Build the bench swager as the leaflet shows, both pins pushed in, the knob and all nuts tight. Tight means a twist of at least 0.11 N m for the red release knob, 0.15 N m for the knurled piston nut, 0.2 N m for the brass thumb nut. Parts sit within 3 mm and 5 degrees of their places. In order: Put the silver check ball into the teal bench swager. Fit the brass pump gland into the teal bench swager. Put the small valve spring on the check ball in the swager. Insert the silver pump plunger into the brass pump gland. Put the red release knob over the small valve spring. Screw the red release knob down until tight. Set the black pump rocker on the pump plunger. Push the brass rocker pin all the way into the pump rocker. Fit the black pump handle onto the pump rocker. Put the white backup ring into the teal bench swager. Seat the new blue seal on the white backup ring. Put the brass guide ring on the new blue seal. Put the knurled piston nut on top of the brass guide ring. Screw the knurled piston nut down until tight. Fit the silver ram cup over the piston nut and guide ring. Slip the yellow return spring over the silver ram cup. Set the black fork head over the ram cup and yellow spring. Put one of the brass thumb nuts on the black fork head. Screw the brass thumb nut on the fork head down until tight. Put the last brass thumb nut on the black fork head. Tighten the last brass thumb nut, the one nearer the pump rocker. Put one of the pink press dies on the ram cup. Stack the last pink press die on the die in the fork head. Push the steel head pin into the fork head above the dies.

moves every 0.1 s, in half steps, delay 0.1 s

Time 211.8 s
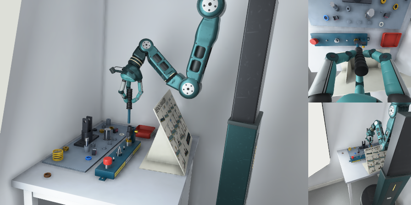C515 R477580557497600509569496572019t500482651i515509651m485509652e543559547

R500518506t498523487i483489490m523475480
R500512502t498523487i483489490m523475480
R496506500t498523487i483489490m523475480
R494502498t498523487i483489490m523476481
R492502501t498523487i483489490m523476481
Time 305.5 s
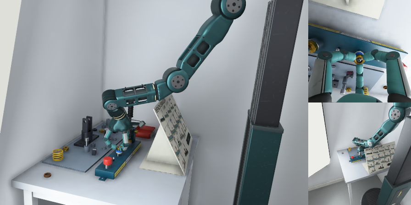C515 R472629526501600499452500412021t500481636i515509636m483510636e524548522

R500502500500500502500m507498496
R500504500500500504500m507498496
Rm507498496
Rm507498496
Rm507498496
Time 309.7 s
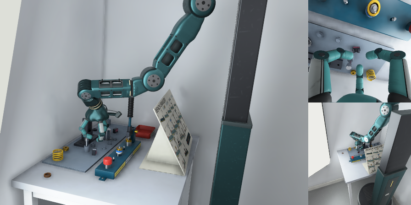C515 R445622533500600499452499412035t500474636i522513637m478513636e501550529

hold
hold
hold
E495511
E484533
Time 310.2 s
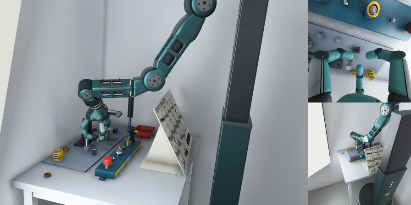C515 R446621533500600499452499412035t500474636i522513637m478513636e501550529

E474554
E471560
E478545
hold
hold
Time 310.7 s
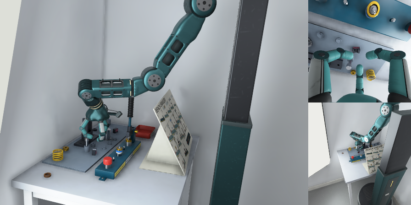C515 R446621533500600499452499412035t500474636i522513637m478513636e501550529

hold
hold
hold
hold
R495494519498492502500t500501500
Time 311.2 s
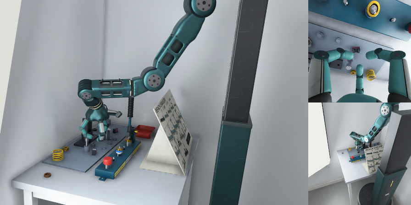C515 R446621533500600499452499412035t500474636i522513637m478513636e501550529

R491486542495482505500t500503499i497498498m503498498
R487480565491472508500t500501500i499499500m501499500
R484476582492466510500t500502500i497499499m502499499
R481468601492458512500t500503499i496498498m504498498
R479464611490452514500t500500501i501500501m500500501
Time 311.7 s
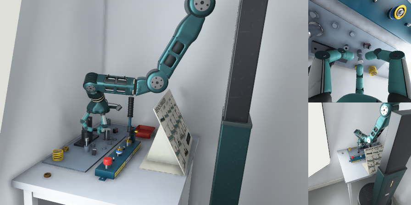C515 R442617547495600493472491404031t500476636i520512636m479512636e506553534

R478464620493448516500
R475468624497448517500t500498501
R473484626501448518500
R471502625507448517500
R472524619513452516500
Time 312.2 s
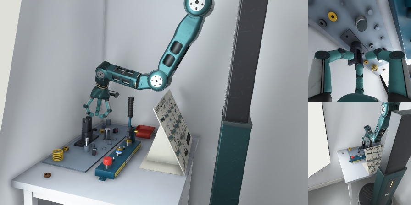C515 R436610578486598484519486403032t500476637i521512637m479512636e509553546

R472538608517456515500
R476544594517462515500
R479540579517468513500
R484532560514476512500
R487524543512482508500
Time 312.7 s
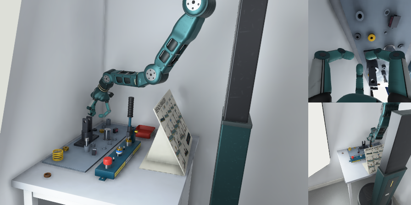C515 R430619604479597491552503414032t500476636i521512637m479512637e505549558

R494514521507490505500
R499506506
hold
R500500498
hold
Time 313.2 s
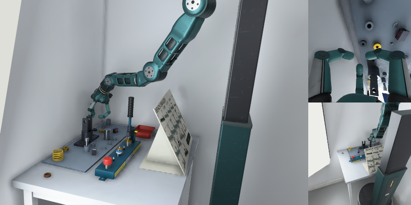C515 R428621608477597493557508418032t500476636i521512637m479512637e504547562

R500510500e500512498
R500528500e500528498
R500542500e500542498
R498544500e500546498
R498536500e502540498
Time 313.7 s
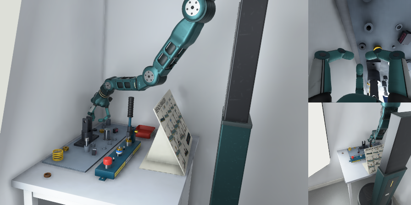C515 R428628608477597494556508418032t500476636i521512637m479512637e504552562

R500520500e502524498
Re502506498
hold
hold
hold
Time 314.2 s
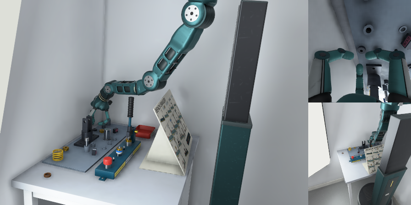C515 R428631608477597493556508418032t500476636i521512637m479512637e504557562

R500512500
R500524502
R500530502
R500528502
R502524500
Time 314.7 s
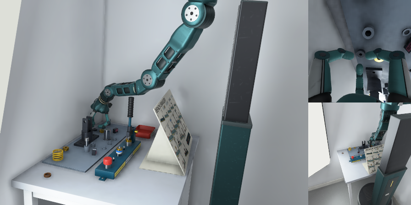C515 R428636609477597493556508418032t500476636i521512637m479512637e502556563

R502520500
hold
hold
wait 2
Rt500504500i497498500m502499500
Rt500506500i495497500m504497500
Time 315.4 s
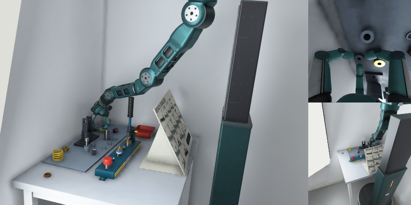C515 R429639609477597493556508418032t500476636i521512637m479512637e500554564

hold
Rt500504500i495497500m504497500
Rt500503500i495497500m504497500
Rt500503500i495497500m504497500
Rt500499500i500500499m502499500
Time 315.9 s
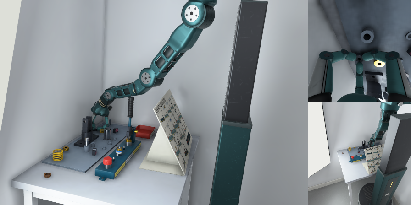C515 R429639609477597494556508418018t500482637i515508637m485509637e500555564

Rt500501498i496498497m504498497
Rt500504496i493496494m507496494
Rt500503498i495497497m504498497
Rt500503498i496497497m503498498
R498490500t500502500i497498499m502499500
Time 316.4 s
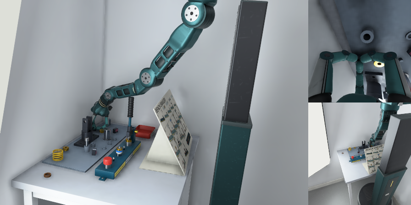C515 R429639609477597493556508418009t500485634i510506634m490506633e500555564

R500480500t500498502i503501503m497502503
R500482500t500503502i499499503m501499503
hold
Rt500505501i497498501m503498501
Rt500505500i496498500m504498500
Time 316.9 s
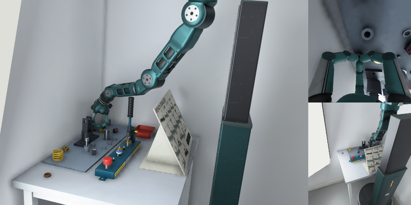C515 R429636609477597493556508418005t500488636i508505636m491505636e502556563

R500488500498504498500t500494500i507504500m494503500
R500468500491508497500t500487500i513507500m488507500
R500466500489510496500t500484501i515509500m486508500
R500482502491510495500
R498498502493508497500t500495500
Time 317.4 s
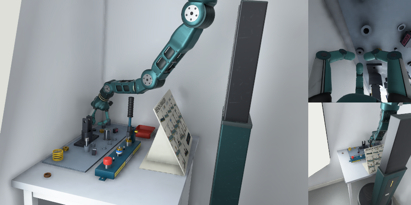C515 R429631609478597490552502415029t500476637i519511636m481511636e502556563

hold
hold
hold
hold
R497512496
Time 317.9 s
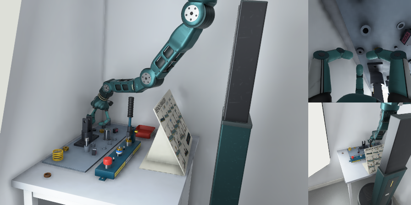C515 R429632609479597488550500413036t500473637i523513637m478513637e501555564

R493524495
R491530495
R494528499
R498526500
R500520500
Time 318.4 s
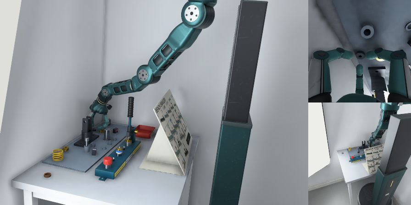C515 R427638608479597488550500413036t500473637i523513637m477513637e497552566

R500510500
hold
R500500500
hold
Rt500504500i498499500m503498500
Rt500506500i496497500m505497500
Rt500506500
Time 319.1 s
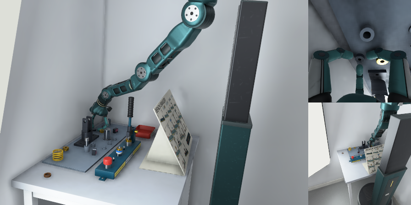C515 R427640608479597488550500413035t500474637i522513636m478513637e495549568

Rt500504500i496497500m505497500
Rt500503500i496497500m505497500
Rt500503500i496497500m505497500
Rt500504500i496497500m505497500
Rt500500499i499500499m501499499
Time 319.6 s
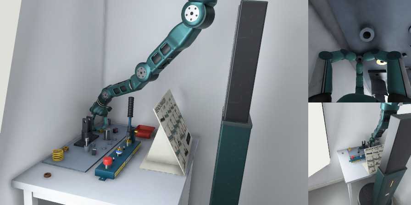C515 R427640608479597488550500413020t500481637i516509637m485509637e495549568

Rt500501498i496498497m504498497
Rt500504496i493496494m508496493
R500498500t500506496i491495494m510494493
R500490500
R500480500t500505497
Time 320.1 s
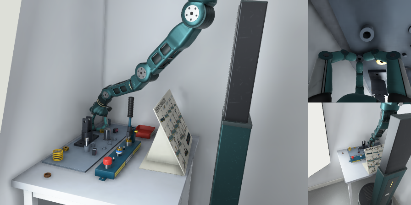C515 R427639608479597488550500413019t500482636i516509637m485508637e495550567

R500470500i490495494
R500468500
R500478498
hold
hold
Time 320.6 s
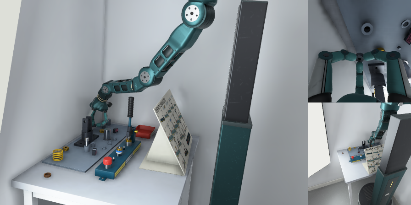C515 R427633608479597488550500413019t500482636i516509637m485508637e499554565

hold
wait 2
R500488500e498488502
R500472500e498472502
R500458500e500458502
R502456500e498454502
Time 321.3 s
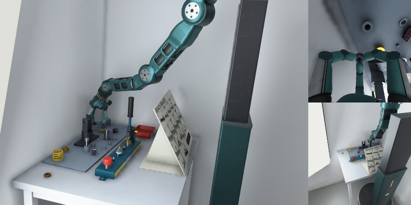C515 R427630608479597488550500413019t500482636i516509637m485508637e499551565

R502464500e498460502
R502480500t500504498i490495493m510495492e498478502
R500494500
hold
hold
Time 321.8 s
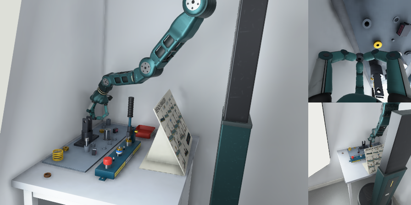C515 R427624608479597488550500413019t500482636i516509637m485508637e499543565

hold
hold
B494500500
B480500500
B463500500
B452500500
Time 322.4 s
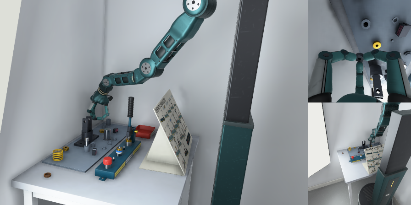C515 R429624608479597488550500413019t500482636i516509637m485508637e502543564

B449500500
B454500500
B467500500
hold
hold
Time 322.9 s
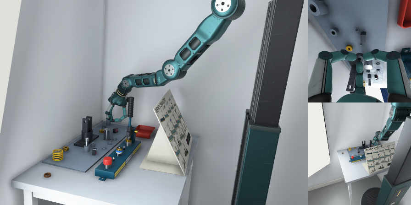C515 R454622601478597488550501413019t500482636i516509637m485508637e524543558

hold
hold
Rt500503499i489495492m511495492
hold
hold
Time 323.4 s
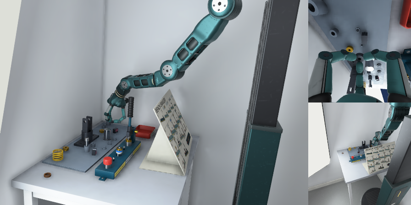C515 R452624602479597488550500413019t500482636i516509637m485508637e524543558

Rm511495492
Ri489495492m511495491
Ri489495492m511495491
Ri489495492m511495492
R501490496498504500500t500504498i490495492m511495492
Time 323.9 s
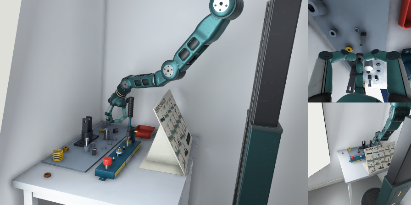C515 R452624601479597488550500413019t500482637i516509636m486508637e524543558

R501478492496512501500i489495492m511495492
R495472485493526497500i489495492m511495492
R490476477489540496500m511495492
R484480468487552496500m511495492
R483484462487562496500m511495492
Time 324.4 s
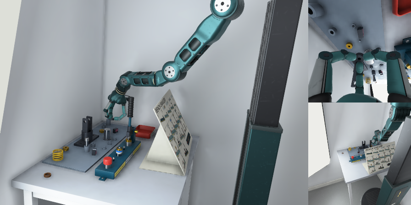C515 R452619598478597487534495406019t500482637i516509636m486508637e524544555

R483484458487568496500m511495492
R482484456487572496500m511495492
R482486456489574496500m511495492
R482488456491574495500m511495492
R484490454491574495500m511495492
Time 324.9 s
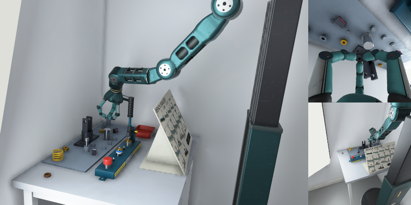C515 R447615588474596491475484404019t500482637i516509636m486508637e517541551

R486490454493574495500m511495492
R490488453493574495500m511495492
R494490452493574495500m511495492
R501492449495574497500m511495492
R511496447498574498500m511495492
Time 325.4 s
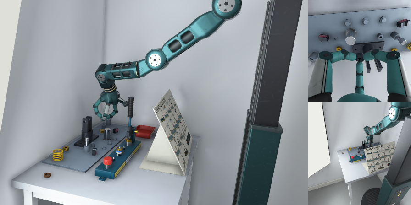C515 R444613576475597503421481441019t500482637i516509636m486508637e504531547

R521500444498574498500m511495492
R528502442498574498500m511495492
R532504442497574496500m511495492
R534508441497574496500m511495492
R532508442497574494500m511496492
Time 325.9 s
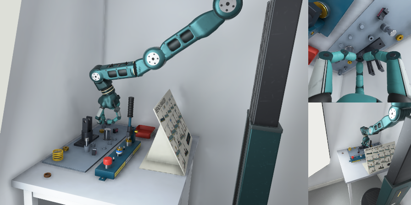C515 R450613562483597515402483503019t500482637i516509636m486508637e503531542

R535508443499574492500m511496492
R533506443499574492500m511496492
R535506443498574490500m511496492
R535504443498574490500m511496492
R535504445498572490500m511496492
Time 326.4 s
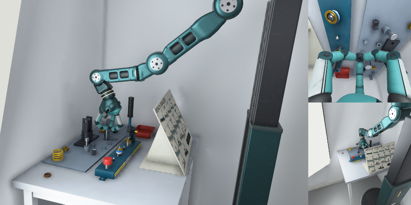C515 R459615547502598520423489563019t500482637i516509636m486508637e506535538

R535504445498572488500m511496492
R535504447498572488500m511496492
R534506451498566488500m511496492
R529510458500558490500m511496492
R521516468501546492500m511496492
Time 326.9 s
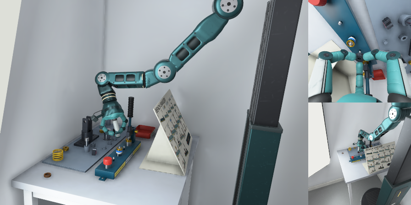C515 R468616533522597511474495596019t500482637i516509636m486508637e515543535

R514524477499530494500m511496492
R508522488499516496500m511496493
R504514497m511496493
R500504500m511496492
Rm511496492
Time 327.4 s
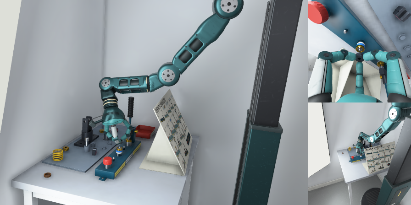C515 R472620527529596505498495600019t500482637i516509636m486508637e518545535

Rm511496492
R500504500m511496493
R500514500498500502500m511496493
R498520498496500503500m511496492
R500522498m511496492
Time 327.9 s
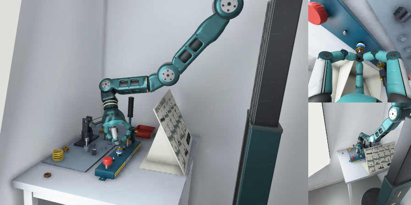C515 R472622527528596504498496600019t500482637i516509636m486508637e518545535

R498516500498500500500m511496492
Rm511496493
Ri490495493m511496492
Rm511496492
Rm511496492
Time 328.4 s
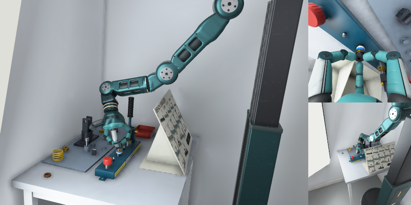C515 R472624527528596503498497600019t500482637i516509636m485508637e516543535

Rm511496492
R500502500i490495494m511496493
R500500500m511496493
Rm511496493
Rt500503498i492496494m510496493
Rt500503499i492496495m509497494
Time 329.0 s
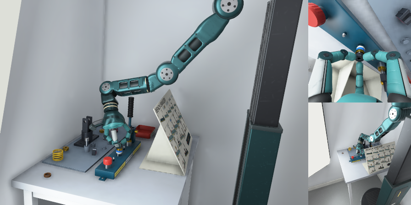C515 R472624527528596503498497600019t500482637i516509636m485508637e516544535

Rm510496493
Rt500502499i496498497m505498497
Rt500500499i499500500m501500500
Rt500499500i501500500m499500500
Rt500498500i502501500m498501500
